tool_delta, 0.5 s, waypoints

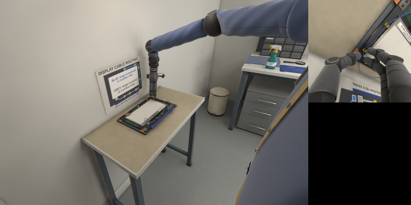R -38 595 1100, -7 99 -13, -2 -14 -99, 13, tips 0 -8 174, 15 31 178, -15 24 178. Base. Camera 1468, -3 52 85, 100 5 0

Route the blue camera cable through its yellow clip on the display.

R504517490498489484500t500499500i500500500m500500500 B500500500
